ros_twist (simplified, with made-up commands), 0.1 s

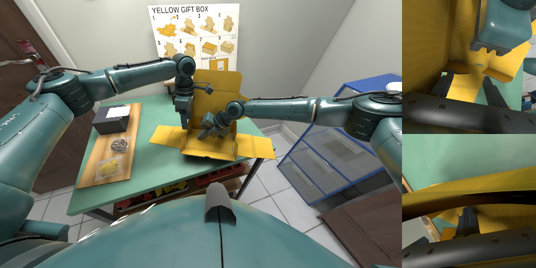R 496 48 777, 5 60 -80, -4 -80 -60, 0. L 510 106 852, -11 0 -99, -99 6 11, 60. Base. Head 6 47. Camera 106 8 1216, 68 7 -73, 10 -100 0

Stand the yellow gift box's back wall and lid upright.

right_twist: {linear: {x: -0.130, y: -0.013, z: 0.112}, angular: {x: 0.00, y: 0.00, z: 0.00}}
right_gripper: {position: 0.005}
left_twist: {linear: {x: 0.000, y: 0.000, z: 0.000}, angular: {x: 0.00, y: 0.00, z: 0.00}}
left_gripper: {position: 0.060}
cmd_vel: {linear: {x: 0.000, y: 0.000}, angular: {z: 0.00}}
head: {pan: 0.00, tilt: 0.00}
